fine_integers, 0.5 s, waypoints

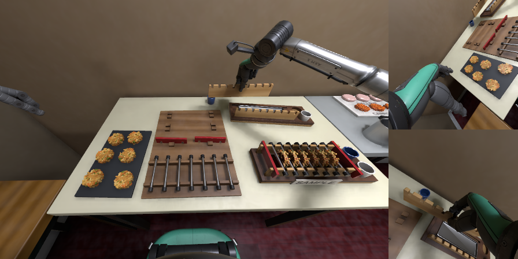R 637 -214 139, 0 0 -100, 100 -7 0, 4, tips 15 36 124, 24 54 126, 6 55 125, -10 43 56, -22 42 51. L 346 394 220, 0 -1 -100, -90 43 0, 96, tips 15 12 123, 21 -106 124, 4 -106 125, -13 -107 122, -28 -104 102. Base. Camera 144 -3 423, 67 -2 -74, -3 -100 0
63700,-21429,13919,22942,21420,65,373,1488,3598,12437,2404,5422,12605,621,5521,12499,-996,4345,5579,-2171,4165,5080,34644,39428,22028,16699,-26573,77,9600,1511,1200,12309,2107,-10568,12423,400,-10621,12530,-1251,-10690,12154,-2811,-10439,10221,0,0,0

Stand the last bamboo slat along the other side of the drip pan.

65343,-33114,12690,23360,20872,66,7,1605,4539,12160,2260,4824,12398,592,5120,12311,-1013,4284,5594,-2114,4116,5129,34625,39437,22031,16703,-26575,68,9600,1511,1199,12309,2107,-10566,12423,400,-10620,12530,-1251,-10690,12154,-2811,-10439,10221,-1,-2,0
